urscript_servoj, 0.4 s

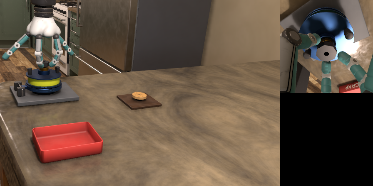R joints -17 30 119 0 30 118, 494 134 124, 0 0 -100, -19 -98 0, 42, tips 0 -29 147, 113 -36 129, 17 23 146, -17 23 147, -113 -36 129. Torso joints 865. Base. Camera -59 -788 421, 71 62 -34, 68 -72 10
servoj([-0.2965, 0.5254, 2.0791, 0.0029, 0.5320, 2.0610])
rq_move(187)
set_thumb([0.000, -0.029, 0.147])
set_index([0.113, -0.036, 0.129])
set_middle([0.017, 0.023, 0.146])
set_ring([-0.017, 0.023, 0.147])
set_little([-0.113, -0.036, 0.129])
set_torso([0.865])
set_base([0.000, 0.000, 0.0000])

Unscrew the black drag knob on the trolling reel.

servoj([-0.2978, 0.5272, 2.0775, -0.0023, 0.5347, 2.7785])
rq_move(188)
set_thumb([0.000, -0.029, 0.146])
set_middle([0.016, 0.023, 0.146])
